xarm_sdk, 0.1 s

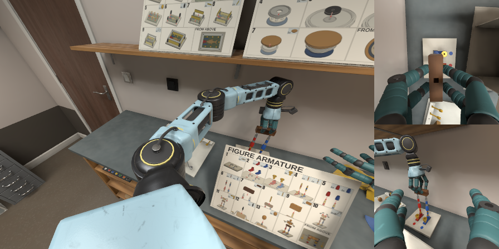R 643 164 337, 21 98 -8, 98 -21 0, 112, tips 19 -66 131, 19 66 131, -19 66 131, -19 -66 131. L 605 420 242, 11 -8 -99, -61 -79 -1, 17, tips 18 15 130, 19 -18 131, -19 -17 131, -19 16 130. Base. Head 72 38. Camera 82 84 653, 23 75 -62, 95 -30 0
right.set_servo_cartesian([642.9, 163.9, 337.0, -176.6, -85.3, 74.6])
right.set_gripper_position(850)
right.move_thumb(18.6, -66.0, 131.1)
right.move_index(18.6, 65.9, 131.1)
right.move_middle(-18.6, 65.8, 131.2)
right.move_ring(-18.6, -65.9, 131.1)
left.set_servo_cartesian([604.5, 420.2, 241.6, -179.6, -7.9, -37.8])
left.set_gripper_position(131)
left.move_thumb(18.5, 15.4, 130.2)
left.move_index(18.6, -18.1, 131.0)
left.move_middle(-18.6, -17.3, 130.6)
left.move_ring(-18.6, 16.2, 130.3)
base.move(0.0, 0.0, 0.0)
head.move(72.4, 38.3)

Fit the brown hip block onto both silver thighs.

right.set_servo_cartesian([642.8, 164.2, 337.0, -176.9, -85.3, 74.9])
right.move_thumb(18.6, -65.8, 131.2)
right.move_index(18.6, 65.7, 131.2)
right.move_middle(-18.6, 65.7, 131.2)
right.move_ring(-18.6, -65.7, 131.2)
left.set_servo_cartesian([603.8, 420.3, 236.5, -179.6, -7.9, -37.9])
left.set_gripper_position(18)
left.move_thumb(18.5, -7.1, 119.1)
left.move_index(18.6, 16.3, 111.2)
left.move_middle(-18.6, 15.9, 111.1)
left.move_ring(-18.6, -16.5, 111.1)
